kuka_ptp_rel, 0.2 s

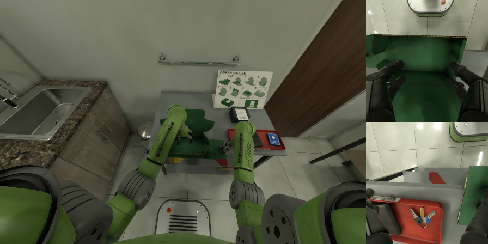R joints 14 -16 58 56 29 -117 -66, 472 -339 815, 0 -18 -98, -1 98 -18, 126, tips 18 -100 128, 18 103 128, -18 103 128, -18 -103 128. L joints -22 -22 82 51 50 -131 -20, 473 29 933, 9 -7 -99, 1 100 -7, 91, tips 18 54 147, 18 -53 147, -18 -53 147, -18 53 147. Torso joints 733. Base. Camera 106 3 1573, 61 3 -79, 5 -100 0

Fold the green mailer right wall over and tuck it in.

R: PTP_REL {A1 0.01, A2 -0.06, A3 0.04, A4 0.05, A5 0.01, A6 -0.02, A7 0.00}
L: PTP_REL {A1 -2.92, A2 5.46, A3 -1.72, A4 -4.79, A5 0.28, A6 1.23, A7 2.59}
L: GRIP(122.0)
L: SET_thumb({thumb_x 0.0, thumb_y 10.2, thumb_z 0.1})
L: SET_index({index_x 0.0, index_y -11.3, index_z 0.2})
L: SET_middle({middle_x 0.0, middle_y -11.4, middle_z 0.2})
L: SET_ring({ring_x 0.0, ring_y 11.5, ring_z 0.2})
